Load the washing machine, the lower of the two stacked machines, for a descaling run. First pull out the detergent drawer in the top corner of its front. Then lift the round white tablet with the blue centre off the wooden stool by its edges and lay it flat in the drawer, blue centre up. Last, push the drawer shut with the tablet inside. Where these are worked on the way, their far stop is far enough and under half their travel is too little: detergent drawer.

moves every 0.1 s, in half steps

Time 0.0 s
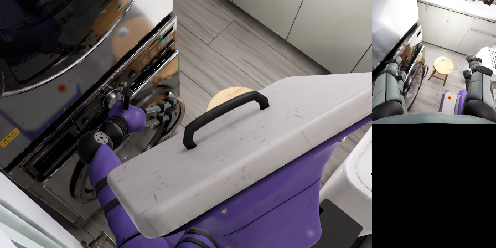C566 R485760380540553574591486461126t518426647i518574647m482574647r482426647e503723262

hold
R500498500
Re502506501
R500500500
hold
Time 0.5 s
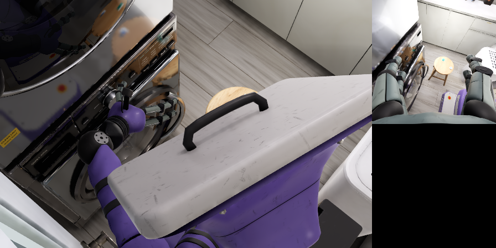C566 R485760380540553575591486461126t518426647i518574647m482574647r482426647e503724262

hold
hold
R497500500493502502500t500503500i500497500m500497500r500503500e495500509
R494498501483502505500t500509500i500491500m500491500r500509500e491494518
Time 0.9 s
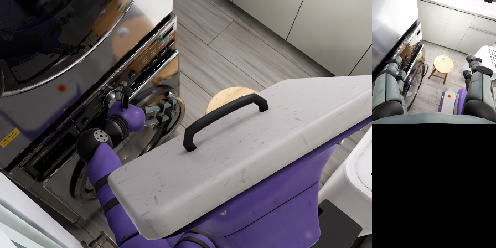C566 R485760380540557572591486461126t518428647i518572647m482572647r482428647e503724263

R490496500477502507500t500512500i500488500m500488500r500512500
R486494499474504507500t500510500i500489500m500489500r500511500
R480494497471504508500t500508500i500489500m500489500r500511500
R472492493474502507500t500506500i500489500m500489500r500511500
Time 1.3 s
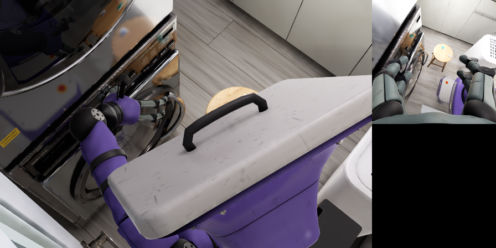C566 R481759379538572558591483462101t518441647i518558647m482558647r482442647e503716272

R463488489477502507500t500505500i500489500m500489500r500511500
R456486485482502506500t500506500i500489500m500489500r500511500
R457488484490500503500t500507500i500489500m500489500r500511500
R464490484t500508500i500489500m500489500r500511500
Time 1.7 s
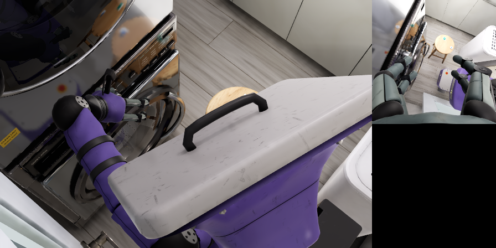C566 R471756375536579550591482463080t518449647i518545647m482545647r482455647e501712279

R479494491498500499500t500508500i500489500m500489500r500511500
R494498498t500509500i500488500m500488500r500512500
Rt500509500i500488500m500488500r500512500
Rt500509500i500495500m500495500r500505500
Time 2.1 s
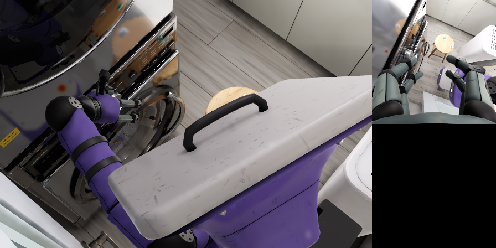C566 R470756374536579549591481463056t518459647i518531647m482531647r482469647e500712279

Rt500511500i500494500m500494500r500506500
R500504500t500512500
R500510500t500505499i500489498m500489498r500511498e503508500
R500518500t500502499i500499499m500499499r500501499e504518501
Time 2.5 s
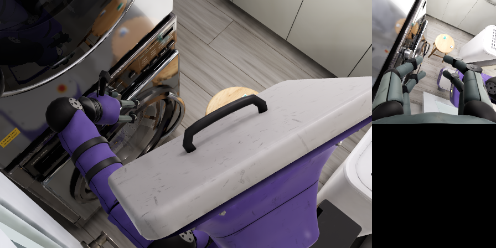C566 R470758374536579549591481463039t518470647i518525646m482525646r482475646e500713279

R500526500t500502500i500501500m500501500r500499500e502528501
R500532500e500534500
R500540500e501540498
R502548501t500501500e500544497
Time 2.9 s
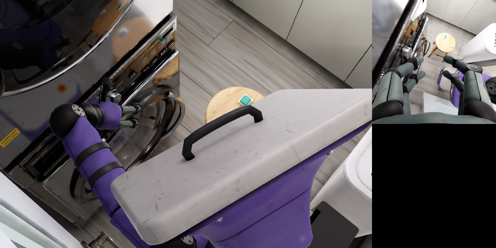C566 R470766374536579549591481463039t518472647i518527647m482527647r482473647e500720280

R500552500e498544496
R500546500e500542497
R500538500e500540500
R500538500e502540501
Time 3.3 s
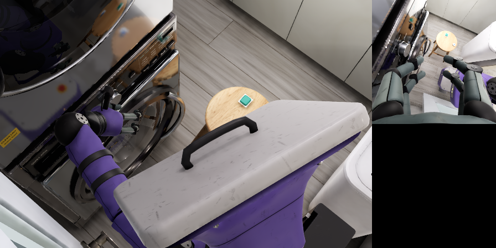C566 R470776374536579550591481463039t518472647i518527647m482527647r482473647e500730279

R500540500e503540500
R500542500e501542498
R502542501e501542498
R502540501e501542498
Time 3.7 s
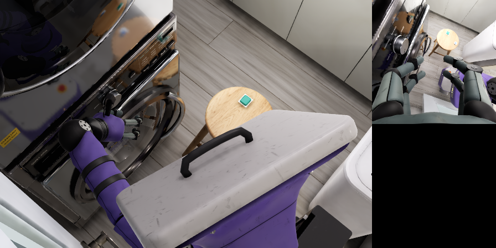C566 R470786374536579550591481463039t518472647i518527647m482527647r482473647e500739279

R501540498e501542498
R501540498e501542498
R500540500e500542500
R500542500e500542500
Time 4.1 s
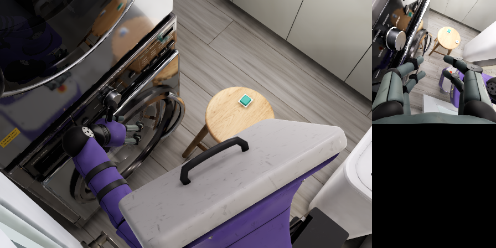C566 R470795374536579549591481463039t518472647i518527647m482527647r482473647e500748279

R500542500e500542500
R500542500e500542500
R500542500e500542500
R500542500e500542500
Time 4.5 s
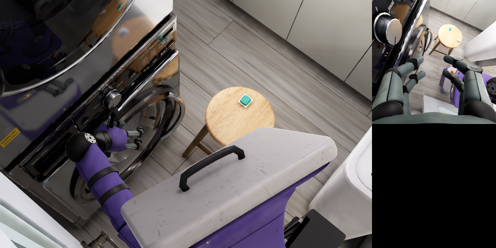C566 R470804374536579549591481463039t518472647i518527647m482527647r482473647e500758279

R500540500e500542500
R500540500e500542500
R500540500e501542498
R500538500e503540500
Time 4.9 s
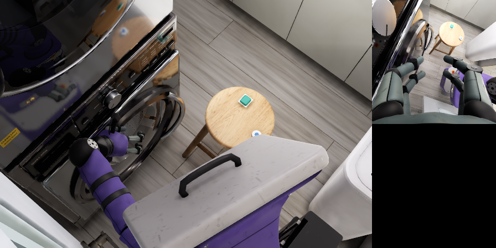C566 R470813374536579549591481463039t518472647i518527647m482527647r482473647e500767279

R500540500e501540498
R500540500e500540500
R500540500e500540500
R502538501e501540498
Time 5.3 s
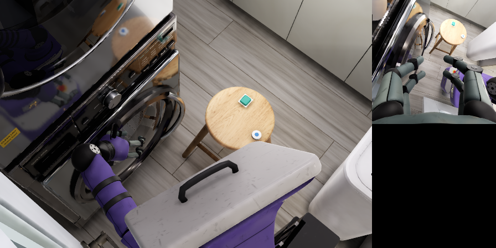C566 R470822374536579549591481463039t518472647i518527647m482527647r482473647e500776279

R500536500e503540500
R500528500e503540502
R500518500e502528501
R500510500e500512500
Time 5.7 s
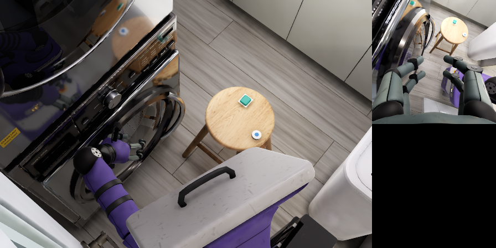C566 R470827374536579550591481463039t518472647i518527647m482527647r482473647e500784280

hold
hold
hold
hold
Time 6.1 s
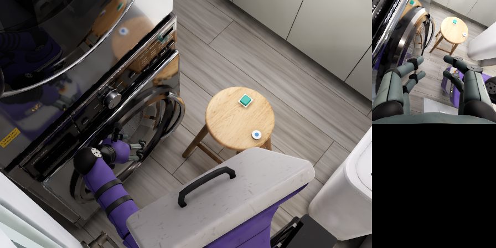C566 R470828374536579549591481463039t518472647i518527647m482527647r482473647e500784280

R500502500500498500500
R496502499498494496500e513490510
R491500495496490492500e524476524
R484498495495484491500e534464537
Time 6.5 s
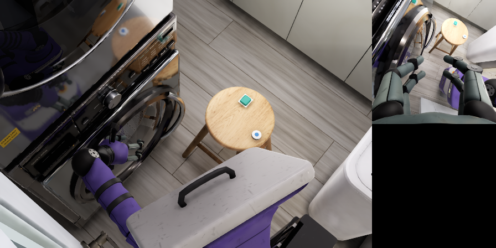C566 R468828374536578550592477469039t518472647i518527647m482527647r482473647e503782282

R478496493496478489500e543458549
R472494490496472489500e546458557
R467490489499470492500e547462563
R465486490501472496500e543466562
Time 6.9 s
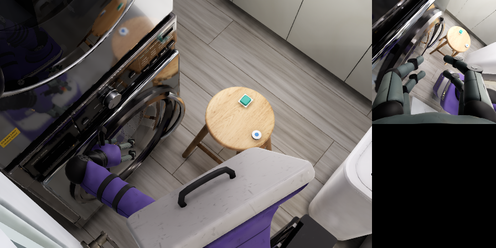C566 R462826372531577556595470489039t518472647i518527647m482527647r482473647e513773294

R467484489501476498500e535474556
R475486490500480500500e526482544
R485492493500488500500e517490526
hold
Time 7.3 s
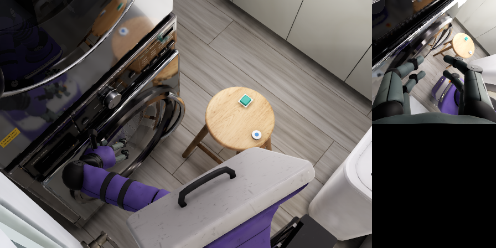C566 R457824370524577560595469501039t518472647i518527647m482527647r482473647e519768303

hold
hold
R491502493499492504500e506500492
R480502484498484506500e511502483
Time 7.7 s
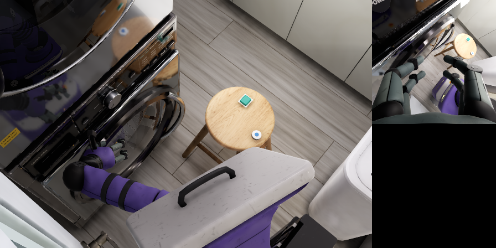C566 R455824369520577560596471505039t518472647i518527647m482527647r482473647e519768303

R473502476497478508500e513502480
R468502472495476509500e519502482
R462502467496470512500e528496500
R456504465493464512500e534490515
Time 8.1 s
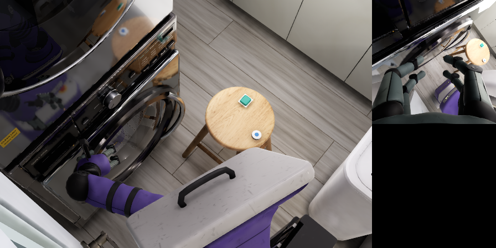C566 R447825363502580560594479526039t518472647i518527647m482527647r482473647e524768300

R457504464491462511500e534490522
R459504465491462511500
R461502469493460509500
R462504470494460511500
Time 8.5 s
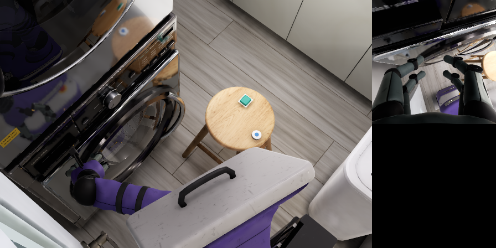C566 R437826355479583552584488553039t518472647i518527647m482527647r482473647e530767304

R467504471494460511500
R470500474495460509500
R473500479497460510500
R478502480496460512500
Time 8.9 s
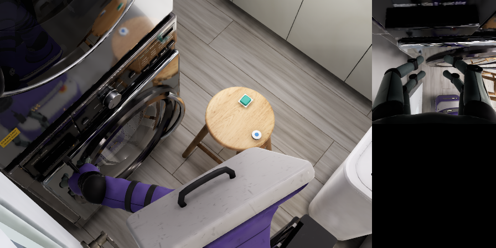C566 R430826349458582540564495576039t518472647i518527647m482527647r482473647e536766305

R484500485496460515500
R490500490496462518500
R498500496496468525500
R504500501492476532500
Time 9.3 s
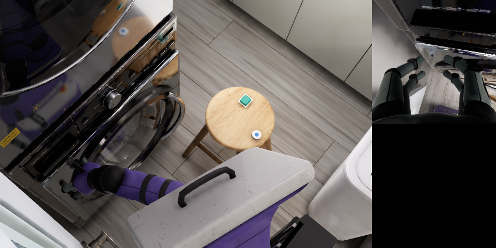C566 R427826347437574524542507590039t518472647i518527647m482527647r482473647e543766306

R509498507487488536500
R514496511483498535500
R513496510481508533500
R510494510478516531500
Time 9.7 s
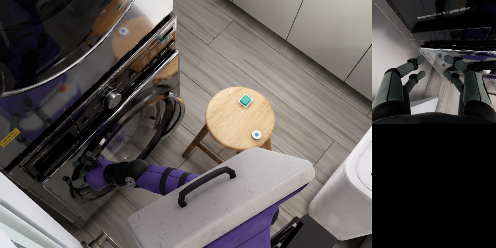C566 R429825349420557516538529588039t518472647i518527647m482527647r482473647e554767310

R507494508476520527500
R505496504477522525500
R503496502477524525500
R503494502476524524500
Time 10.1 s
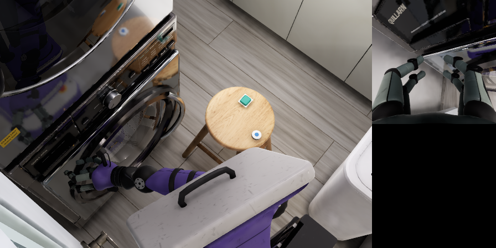C566 R430823350413544522545552573039t518472647i518527647m482527647r482473647e560767316

R500494500476524524500
R498494499476524524500
R496494499477524523500
R494492498477524523500
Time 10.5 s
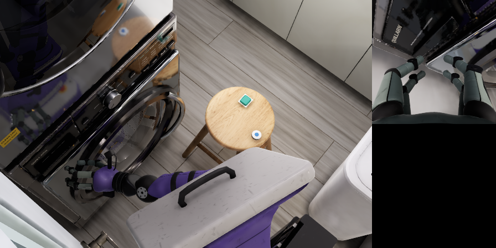C566 R430822350411534530545569556039t518472647i518527647m482527647r482473647e562768325

R494492498476524524500
R494492498477524525500
R494492498477524525500
R492494497477524525500
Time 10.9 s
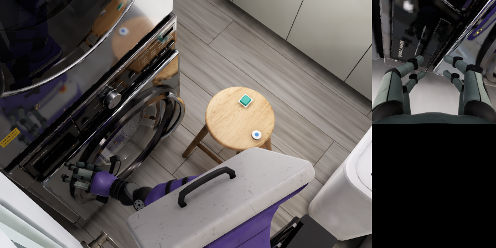C566 R428820350412522543537587531039t518472647i518527647m482527647r482473647e558767327

R491494498479524527500
R491494498482522526500
R491492498483520525500
R491494498484518523500
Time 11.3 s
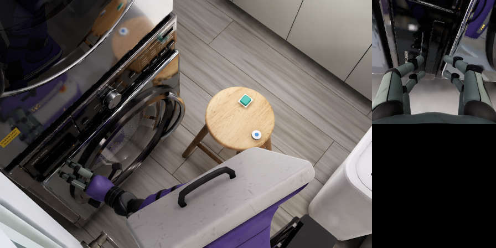C566 R427818350417513554523596513039t518472647i518527647m482527647r482473647e549765326

R492496501485516522500
R490496503487516520500
R489496504488514518500
R488496506490512515500
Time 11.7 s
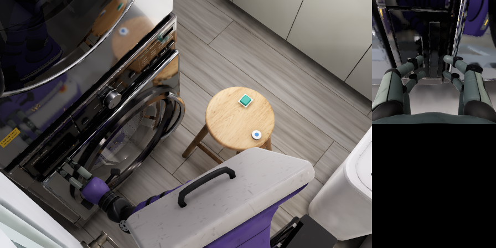C566 R425817351422506562509600501039t518472647i518527647m482527647r482473647e541764324

R485496509493510515500
R480498512496508512500
R477500520
R475498521499502502500
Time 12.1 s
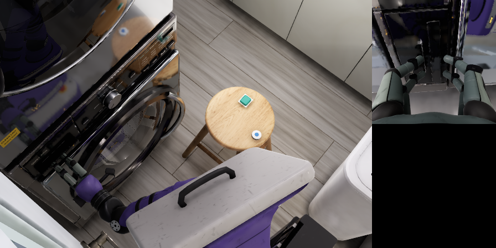C566 R420817355425503566503600498039t518472647i518527647m482527647r482473647e533764323

R479498519
R484500513
R492500507
R498500503
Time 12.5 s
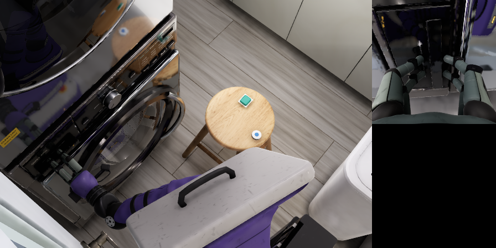C566 R417817357425503566502600498039t518472647i518527647m482527647r482473647e530765323

hold
hold
Rt500503500i500497500m500497500r500503500
Rt500509500i500491500m500491500r500509500
